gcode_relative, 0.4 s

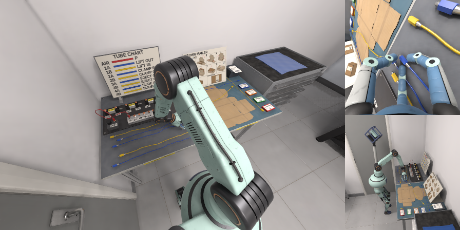R 436 -70 18, 3 -74 -67, -2 67 -75, 24, tips 0 -21 146, 17 9 145, -18 9 145. Base. Head -20 53. Camera 38 184 709, 56 -21 -80, -34 -94 0

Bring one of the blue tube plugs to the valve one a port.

G91 G1 X0.0 Y0.2 Z0.5 A0.0 B0.0 C0.0 S39.1
M100 (index) 1.6 2.8 2.2
M100 (middle) -0.7 2.5 2.2
